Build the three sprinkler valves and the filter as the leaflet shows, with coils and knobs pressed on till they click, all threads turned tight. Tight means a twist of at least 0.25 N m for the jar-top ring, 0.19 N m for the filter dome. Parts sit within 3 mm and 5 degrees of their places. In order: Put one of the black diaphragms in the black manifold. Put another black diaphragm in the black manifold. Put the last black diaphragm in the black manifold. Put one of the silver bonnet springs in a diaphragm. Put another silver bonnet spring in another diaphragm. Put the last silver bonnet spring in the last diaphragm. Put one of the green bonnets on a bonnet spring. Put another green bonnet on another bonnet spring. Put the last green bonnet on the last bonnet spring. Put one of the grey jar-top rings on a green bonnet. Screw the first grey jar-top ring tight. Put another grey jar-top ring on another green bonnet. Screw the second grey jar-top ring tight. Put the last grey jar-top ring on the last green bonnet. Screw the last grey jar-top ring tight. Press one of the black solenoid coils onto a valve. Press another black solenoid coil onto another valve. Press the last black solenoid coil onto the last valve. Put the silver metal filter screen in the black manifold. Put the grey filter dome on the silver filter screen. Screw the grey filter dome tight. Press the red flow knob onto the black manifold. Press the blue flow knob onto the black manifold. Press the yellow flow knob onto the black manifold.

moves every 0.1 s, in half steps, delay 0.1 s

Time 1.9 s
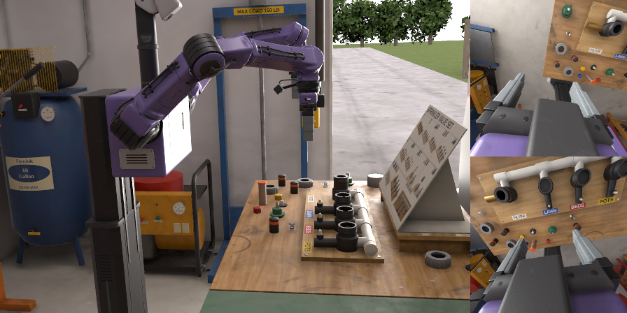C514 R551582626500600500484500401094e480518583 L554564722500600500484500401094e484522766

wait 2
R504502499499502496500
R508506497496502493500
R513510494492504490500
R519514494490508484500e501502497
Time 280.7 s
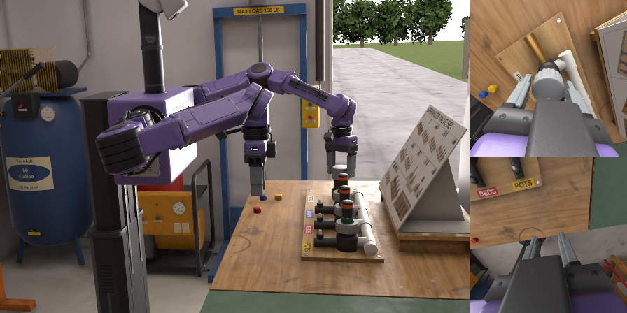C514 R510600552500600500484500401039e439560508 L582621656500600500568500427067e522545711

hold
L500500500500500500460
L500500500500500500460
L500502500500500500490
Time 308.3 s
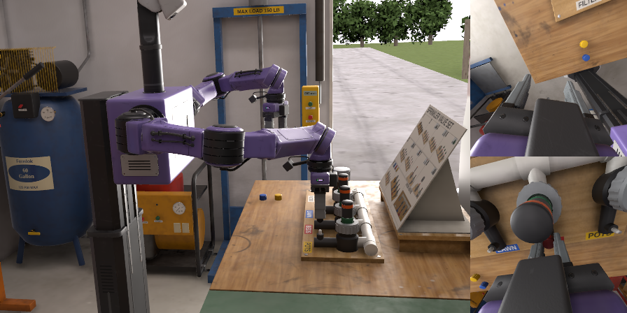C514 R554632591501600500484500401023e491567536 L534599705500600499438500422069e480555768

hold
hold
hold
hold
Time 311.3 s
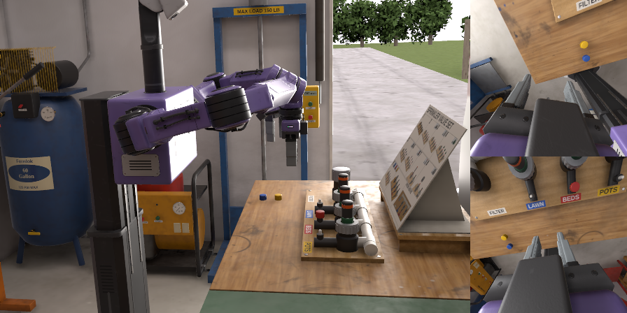C514 R538600616500600500484500401035e494546545 L534599705500600500438500422069e480555768

R499500503 L499500503 B500500544
B500500558
R500500506 B500500566
L497500503 B500500569
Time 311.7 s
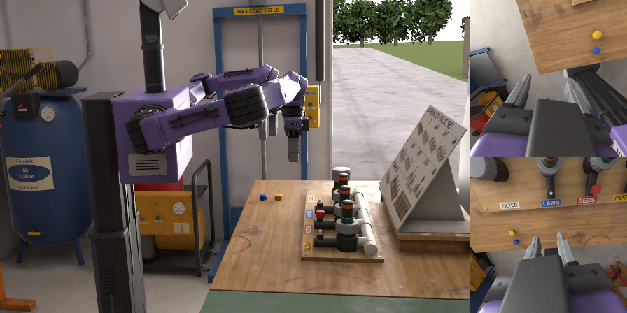C514 R540600631500600500497500400035e504546552 L525599719500600500449500414069e466555774

R500500500 B500500566
B500500557
B500500543
L501500497 B500500526
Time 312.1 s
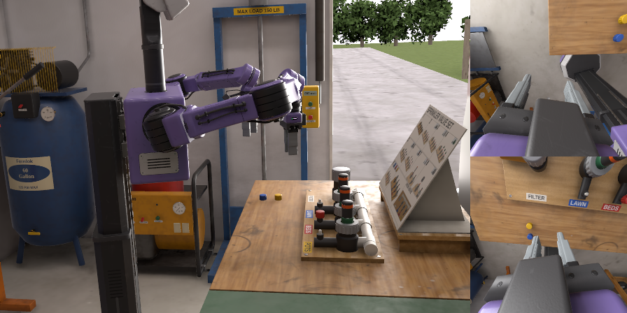C514 R540600653500600500515500401035e520546569 L510599736500600499465500406069e441556779

R501500496 L503500497
L505500496
hold
hold
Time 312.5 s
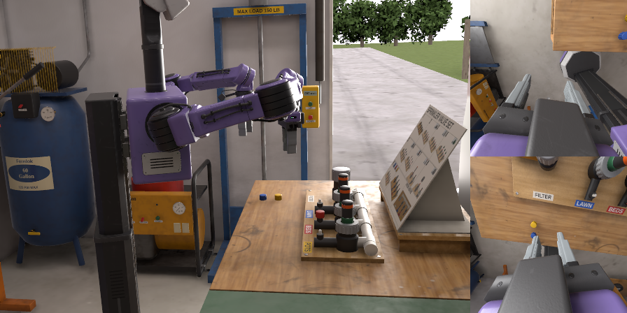C514 R540600656500600500518500402035e523546573 L507600738500600500468500405069e435555780

hold
hold
hold
L499498498
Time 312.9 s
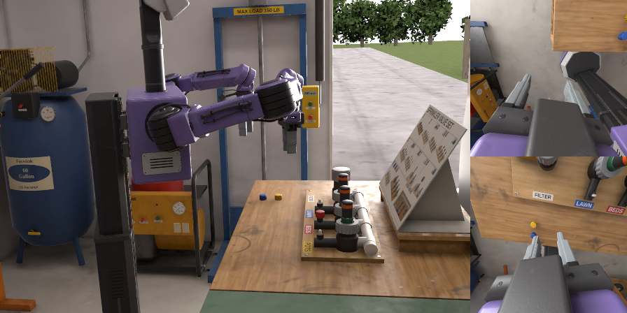C514 R540600656500600500518500402035e523546573 L508600738500600500468500405069e435555780

hold
hold
hold
R488506508
R475516519500500500513
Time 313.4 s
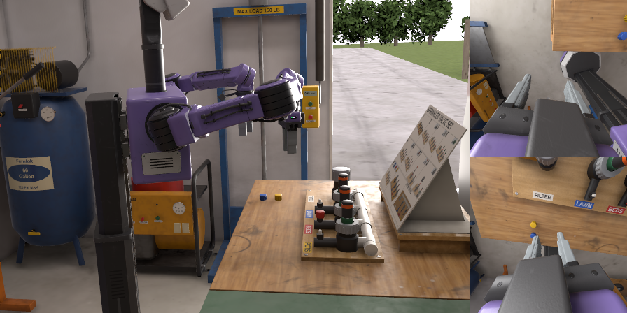C514 R540600656500600500518500402035e523546573 L508599738500600500468500405069e435555780

R460540531
R450562538e511524532
R443586543e514538540
R443598545e514548542
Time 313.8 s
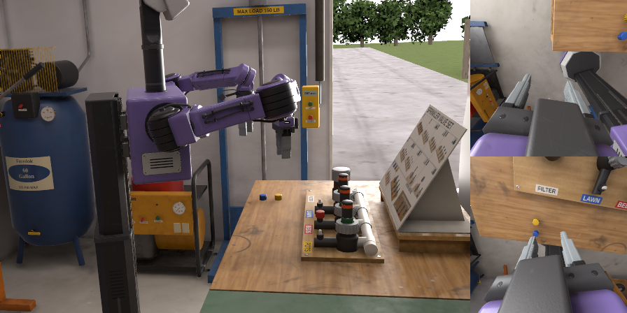C514 R534606660500600500518500402048e524548577 L508599738500600500468500405069e435555780

R445606542e512554542
R448604539e509552545
R454596533e506552542
R463582528e503546535
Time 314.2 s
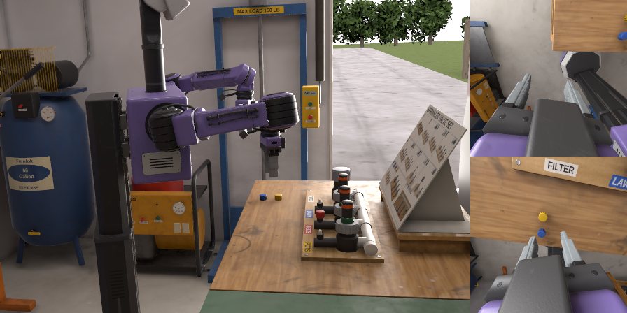C514 R525624668500600500518500402048e526557585 L508599738500600500468500405069e435555780

R473564520
R481546513
R490524508
hold
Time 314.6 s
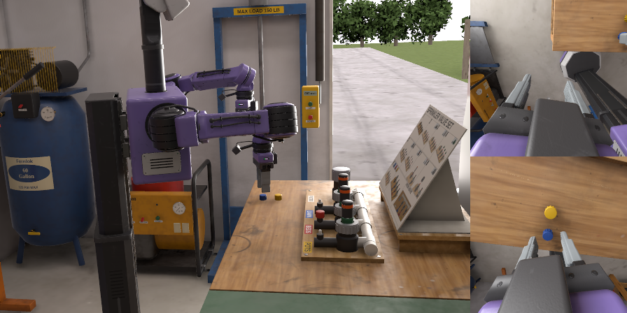C514 R519636672500600500518500402048e527563590 L508599738500600500468500405069e435555780

hold
R500500500
hold
R500502500
R499510498
R499518498
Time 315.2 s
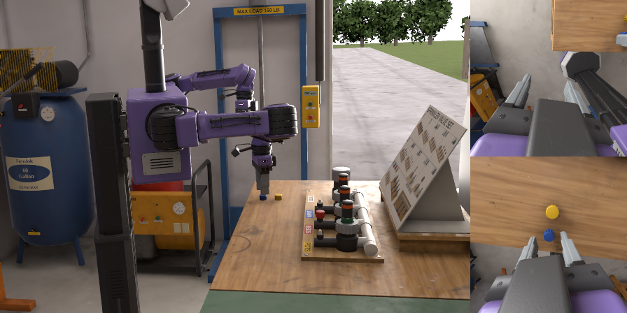C514 R519638672500600500518500402048e527564591 L508599738500600500468500405069e435555780

R499524498
R500526500500498500500
R500522500e499518504
R500516500e499516504
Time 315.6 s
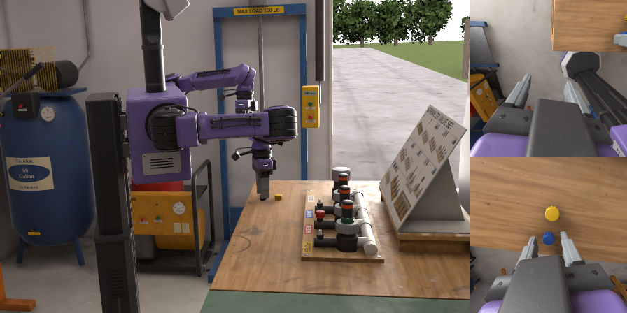C514 R519641672500600500518500402048e527566591 L508599738500600500468500405069e435555780

R500508500e500508500
Re500504500
hold
R500500500500500500460
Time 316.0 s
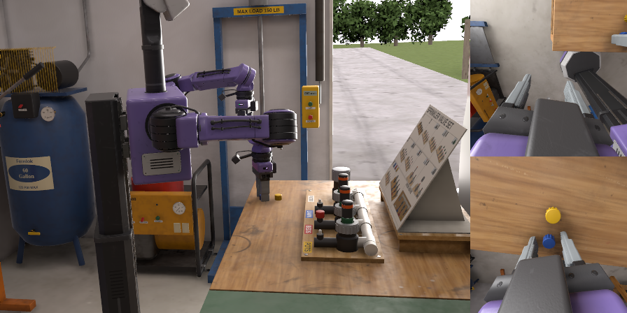C514 R519644672500600500519500402048e527568591 L508599738500600500468500405069e435555780

R500500500500500500460
R500500500500500500464
hold
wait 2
R501484497
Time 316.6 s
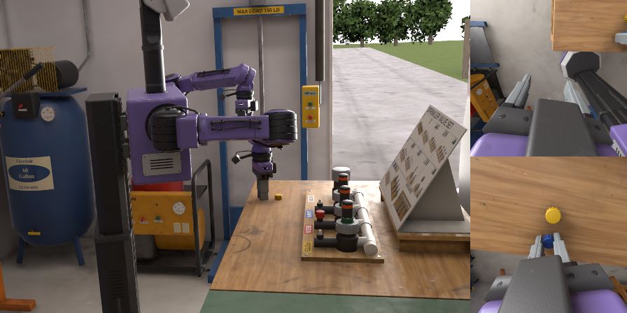C514 R519644672500600500519500402022e527568591 L508599738500600500468500405069e435556780

R504468492500502500500
R521452474500504500500e502474468
R538446451500506500500e499468443
R558446427500508500500e497472423
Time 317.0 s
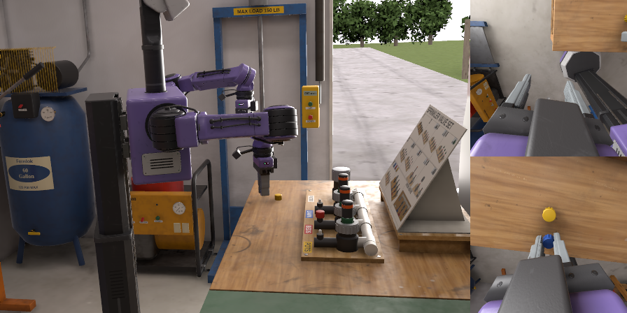C514 R520638670500600500518500402022e527565589 L508599738500600499468499405069e435555780

R569452413498510501500e492472414
R576456406498510501500e487478412
R579464403498510501500e481486409
R580470401498508501500e478496410
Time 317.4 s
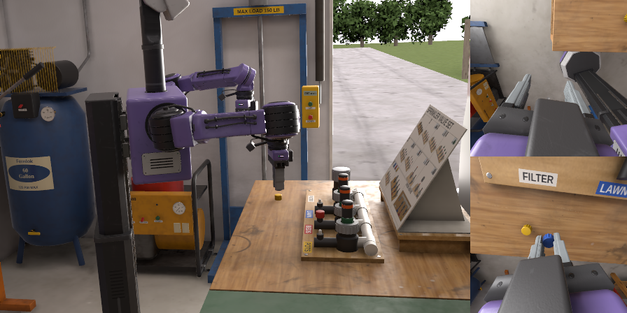C514 R532629655500600500512500401022e526560574 L508599738500600499468500405069e435555780

R581474398498510501500e475494420
R581484398498510501500e473496427
R580490401500510500500e474504437
R571498412500508500500e475506445
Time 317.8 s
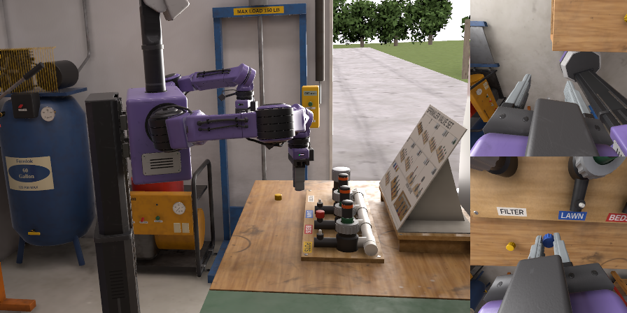C514 R547625637500600500506500400022e521559559 L508599738500600500468500405069e435555780

R561504424499508498500e479508458
R546508442e487510475
R533508459497504499500
R517506477
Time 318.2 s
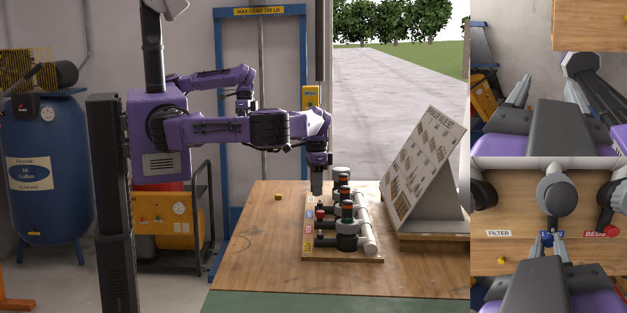C514 R557626624500600500502500400022e517561551 L508599738500600500468500405069e435556780

hold
hold
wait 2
R500504500
R500506500
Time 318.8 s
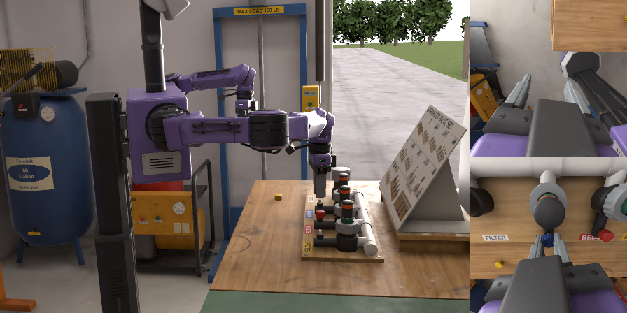C514 R559626622500600500501500400022e517561550 L508599738500600500468500405069e435555780

R500510500
R500512500
R500514500
R500514500
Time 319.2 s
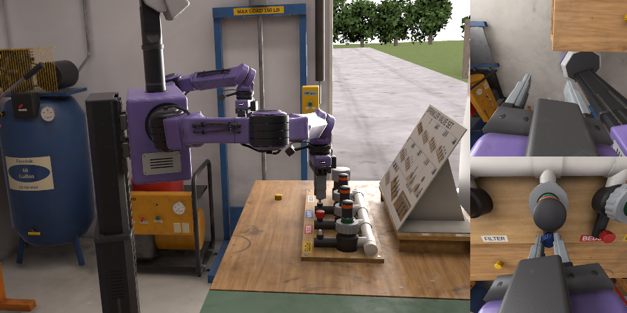C514 R559628622500600500501500400022e517562550 L508599738500600500468500405069e435555780

R500514500
R500514500
R500514500
R500514500
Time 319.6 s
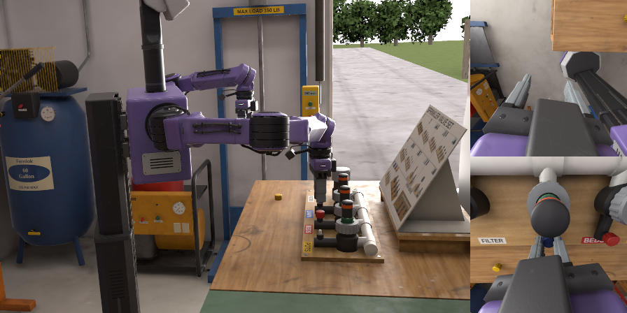C514 R559631622500600500501500400022e517562550 L508599738500600500468500405069e435555780

R500518500
R500524500501500502500
R500528500
R502502499
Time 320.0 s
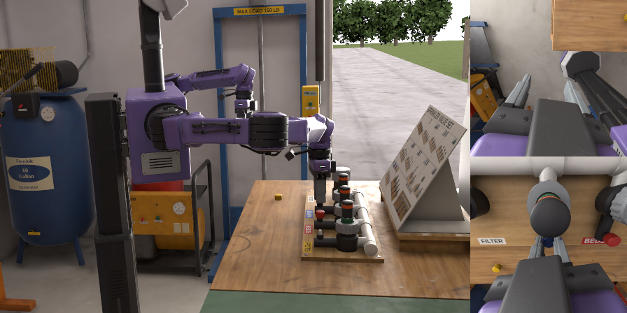C514 R559631622501600500501500400022e517563551 L507599738500600500468500405069e435555780

hold
hold
hold
hold
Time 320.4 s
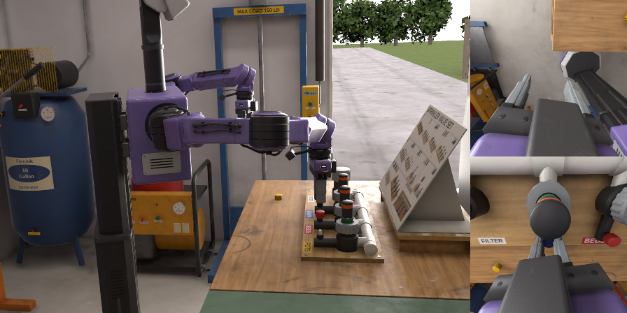C514 R559631622500600500501500400022e517562550 L508599738500600500468500405069e435555780

hold
R500498500
R500494500
hold
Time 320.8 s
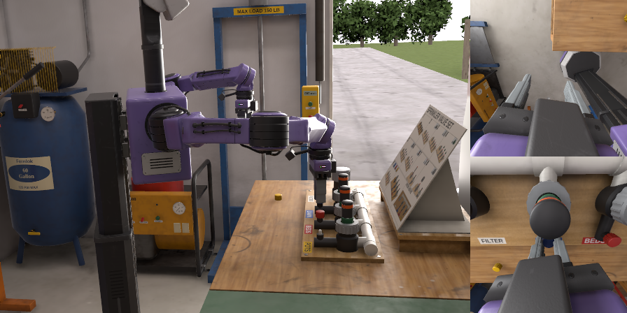C514 R559631622500600500501500400022e517562550 L508599738500600500468500405069e435555780

hold
hold
R500498500500500500513
hold
R500484500
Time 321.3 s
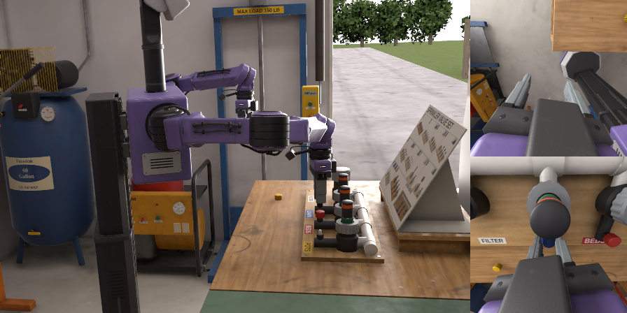C514 R559630622500600500501500400035e517562550 L508599738500600500468500405069e435555780

R498466501
R496444506
R489436517500498500513e499474504
R473456545500494500500e510480522
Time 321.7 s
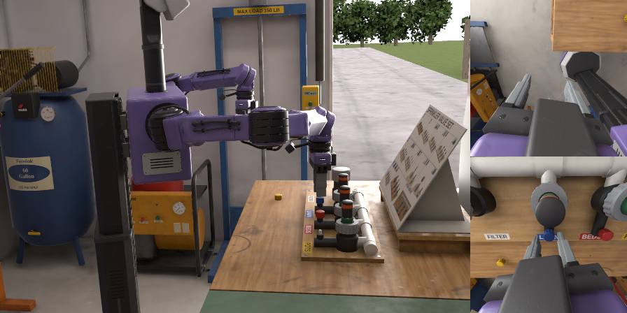C514 R559624623500600500501500400048e517559550 L508599738500600500468500405069e435555780

R456486576500492500500e521490542
R445514599500490500500e530498564
R440532607500490500500e533510571
R438542610500490500500e532516580
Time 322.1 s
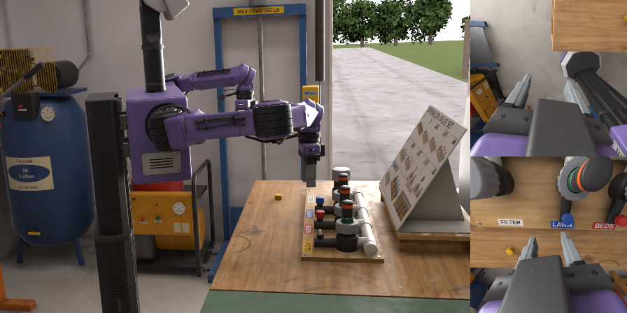C514 R551622636500600500506500400048e520557557 L508599738500600500468500405069e435555780

R438546608500490500500e529516590
R439550606500488500500e524520593
R440550603500488500500e519526591
R448546594502490499500
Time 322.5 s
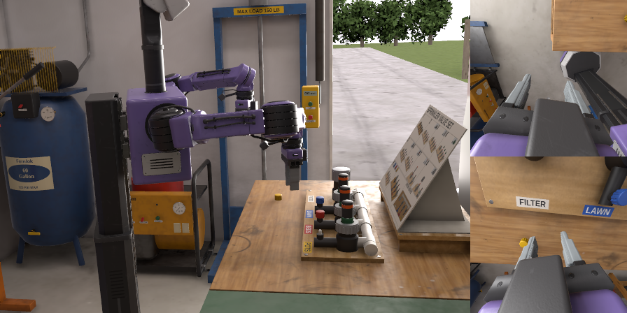C514 R540630655500600499513499401048e525559572 L508599738500600500468500405069e435555780

R454540581503492501500
R466532560502494499500
R476524542
R487514524502498499500e500514519
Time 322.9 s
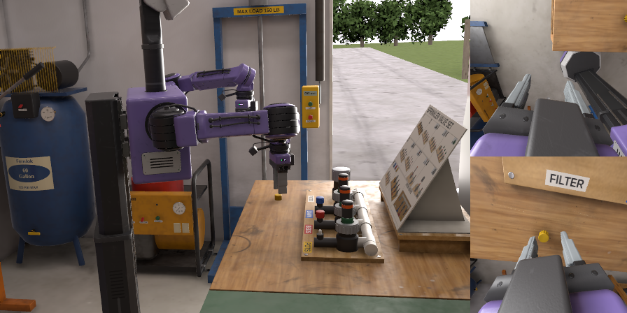C514 R532637669500600499518499402048e527563586 L508599738500600500468500405069e435555780

hold
hold
hold
R499508498
